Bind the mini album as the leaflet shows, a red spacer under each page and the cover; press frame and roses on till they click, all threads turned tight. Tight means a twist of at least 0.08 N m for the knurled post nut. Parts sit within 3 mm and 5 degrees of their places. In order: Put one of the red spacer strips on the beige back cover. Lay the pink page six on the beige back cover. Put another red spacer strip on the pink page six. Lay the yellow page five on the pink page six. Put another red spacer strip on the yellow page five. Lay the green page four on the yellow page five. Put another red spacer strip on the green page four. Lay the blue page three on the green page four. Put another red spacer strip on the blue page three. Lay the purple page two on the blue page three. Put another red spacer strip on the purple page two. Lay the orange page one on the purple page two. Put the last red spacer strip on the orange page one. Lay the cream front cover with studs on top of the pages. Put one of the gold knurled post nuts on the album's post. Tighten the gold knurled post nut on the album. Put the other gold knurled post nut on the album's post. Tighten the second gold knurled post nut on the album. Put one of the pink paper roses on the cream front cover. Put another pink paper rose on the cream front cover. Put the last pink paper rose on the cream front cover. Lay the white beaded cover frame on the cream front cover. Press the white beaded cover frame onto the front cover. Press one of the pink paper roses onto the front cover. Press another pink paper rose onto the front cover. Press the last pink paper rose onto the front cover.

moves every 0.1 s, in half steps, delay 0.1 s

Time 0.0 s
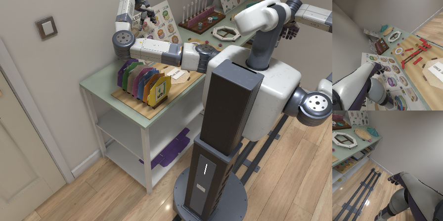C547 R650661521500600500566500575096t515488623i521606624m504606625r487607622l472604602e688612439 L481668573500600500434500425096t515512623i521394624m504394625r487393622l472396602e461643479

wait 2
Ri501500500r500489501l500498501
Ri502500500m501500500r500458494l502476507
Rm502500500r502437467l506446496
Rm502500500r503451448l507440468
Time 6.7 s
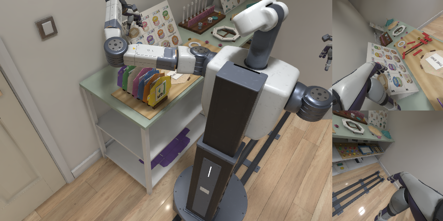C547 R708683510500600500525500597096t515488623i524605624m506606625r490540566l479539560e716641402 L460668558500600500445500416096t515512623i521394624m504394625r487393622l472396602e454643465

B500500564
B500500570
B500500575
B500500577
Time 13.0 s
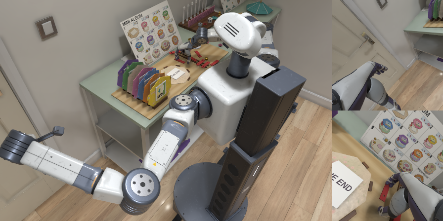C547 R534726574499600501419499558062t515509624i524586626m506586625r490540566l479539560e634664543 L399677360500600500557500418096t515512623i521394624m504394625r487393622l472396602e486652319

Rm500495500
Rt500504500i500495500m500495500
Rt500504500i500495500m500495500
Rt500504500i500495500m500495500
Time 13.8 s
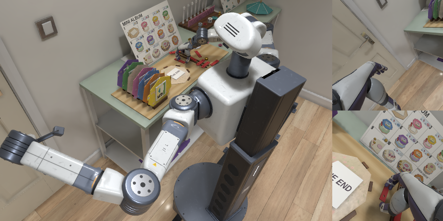C547 R534726574499600501419499558044t515518624i524577625m506575625r490540566l479539560e635664543 L399677360500600500557500418096t515512623i521394624m504394625r487393622l472396602e486652319

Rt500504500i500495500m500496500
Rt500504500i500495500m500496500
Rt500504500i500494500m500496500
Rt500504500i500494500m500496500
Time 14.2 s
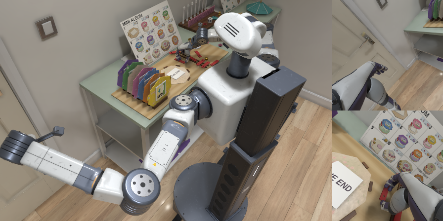C547 R534726574499600501419499558034t515523624i524573626m506570625r490540566l479539560e635664543 L399677360500600500557500418096t515512623i521394624m504394625r487393622l472396602e486652319

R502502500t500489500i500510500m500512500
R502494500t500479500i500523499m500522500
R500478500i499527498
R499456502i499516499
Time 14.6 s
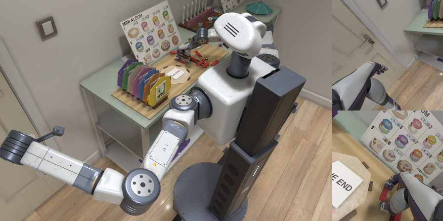C547 R534726574499600501419499558051t515515625i524581626m506580625r490540566l479539560e635664543 L399677360500600500557500418096t515512623i521394624m504394625r487393622l472396602e486652319

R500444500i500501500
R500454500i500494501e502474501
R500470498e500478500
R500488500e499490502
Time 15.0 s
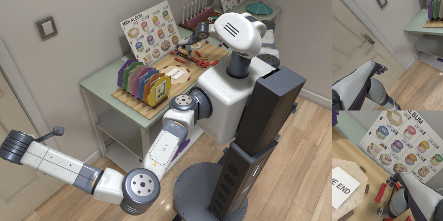C547 R534717574500600501419499558072t515504624i523592625m506589625r490540566l479539560e635660543 L399677360500600500557500418096t515512623i521394624m504394625r487393622l472396602e486652319

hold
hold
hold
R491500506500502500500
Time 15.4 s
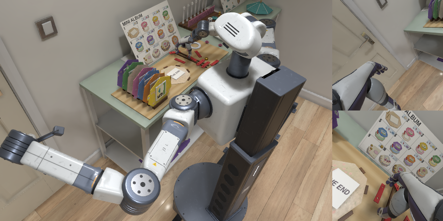C547 R534716574500600501419500558071t515504624i523590625m506590625r490540566l479539560e635659543 L399677360500600500557500418096t515512623i521394624m504394625r487393622l472396602e486652319

R482500512
R475500516500504500500
R477500516
R484500510
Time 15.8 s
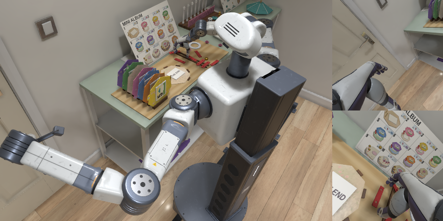C547 R531716576500600500420500560071t515504624i523590625m506590625r490540566l479539560e632659544 L399677360500600500557500418096t515512623i521394624m504394625r487393622l472396602e486652319

hold
hold
hold
R500508500
R500518500
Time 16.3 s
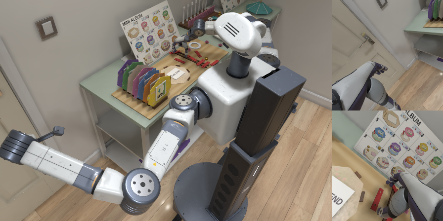C547 R529716577500600501420499560071t515504624i523590625m506590625r490540566l479539560e630659544 L399677360500600500557500418096t515512623i521394624m504394625r487393622l472396602e486652319

R500532500
R500542500
R500544500
R500540500t500505500i500495500m500495500
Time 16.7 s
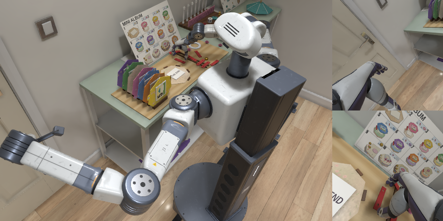C547 R529723577500600501420500560071t515504624i523590625m506590625r490540566l479539560e629662544 L399677360500600500557500418096t515512623i521394624m504394625r487393622l472396602e486652319

R500526500498502500500
R500516498t500505500i501495500m500495500
R500504500500500500500t500504500i501495500m500495500
Rt500504500i500495500
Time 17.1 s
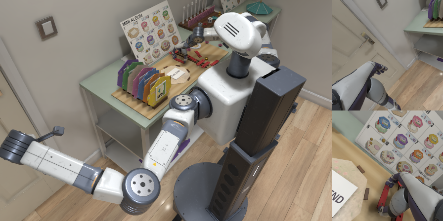C547 R529727577500600500421500561061t515508624i524584625m506585625r490540566l479539560e629664544 L399677360500600500557500418096t515512623i521394624m504394625r487393622l472396602e486652319

Rt500504500i500495500m500501500
Rt500499500i500495500m500501500
Rt500501500i500499500m501500500
Rt500506500i499497500m500497500l500500499
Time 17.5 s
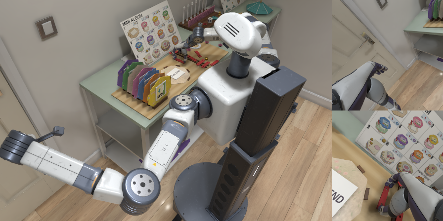C547 R529727577500600500420500560058t515509624i524580625m506584625r490540566l479539560e629664544 L399677360500600500557500418096t515512623i521394624m504394625r487393622l472396602e486652319

Rt501512499i499495499m500494499r500500497l500500497
Rt501516499i499493499m500493499
Rr500500497l501500497
Rr500500497
Rr500500497l501501498
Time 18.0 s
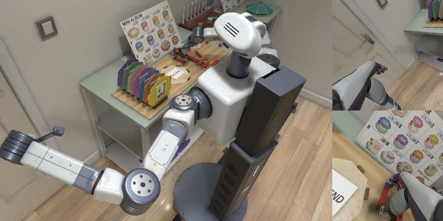C547 R529727577500600500420500560058t515510625i524581625m506584625r490540562l479539556e629664544 L399677360500600500557500418096t515512623i521394624m504394625r487393622l472396602e486652319

R500500500r500500497l500500498
R500494500
R499478496r500501497l500500498
R496458491
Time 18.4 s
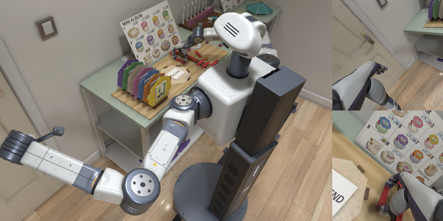C547 R529727577500600500420500560058t514510625i524581625m506584625r490540560l479539554e629664544 L399677360500600500557500418096t515512623i521394624m504394625r487393622l472396602e486652319

R488442476500502500500e499468502
R482436457r499501499l500501499e493468504
R470438435500502500500e488472503
R464450418500504500500e474476504
